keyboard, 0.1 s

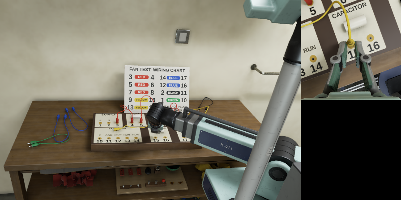R 101 779 1087, 10 81 58, 99 0 -17, 14. Base. Camera 884, 4 49 87, 100 -9 0

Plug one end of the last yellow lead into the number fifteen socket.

> f5 x14
